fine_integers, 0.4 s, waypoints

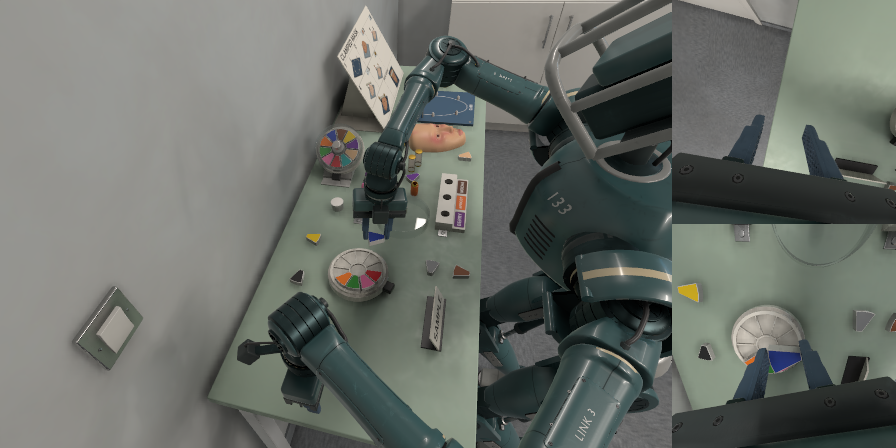R 434 -16 924, 7 3 -100, -96 -27 -8, 37. L 450 368 971, 0 0 -100, 0 -100 0, 47. Base. Camera 305 584 1620, 24 -64 -73, -96 -26 -9
43403,-1566,92414,-24510,18599,-660,3713,45016,36835,97094,-31372,0,46,4750,0,0,0

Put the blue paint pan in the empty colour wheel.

51106,3051,88770,-24872,17456,-1166,3130,45003,36848,97031,-31378,-6,59,4750,-1,0,1
